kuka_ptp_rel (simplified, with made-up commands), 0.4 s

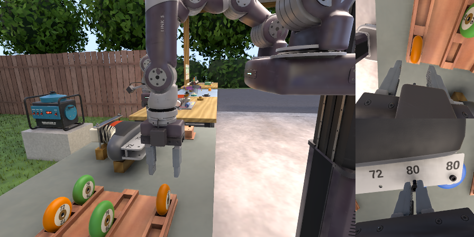R joints -18 52 21 76 -1 30 -167, 493 -49 146, 0 0 -100, 9 -100 0, 12. L joints 10 33 47 97 -4 3 85, 357 242 114, 0 0 -100, 100 1 0, 52. Torso joints 877. Base. Camera 226 653 353, 22 -94 -25, -98 -22 -2

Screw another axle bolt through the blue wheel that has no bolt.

R: PTP_REL {A1 0.00, A2 3.28, A3 0.28, A4 -2.18, A5 0.01, A6 -1.37, A7 -0.01}
R: GRIP(0.0)
L: PTP_REL {A1 -0.02, A2 0.01, A3 0.02, A4 -0.03, A5 -0.04, A6 0.00, A7 0.06}
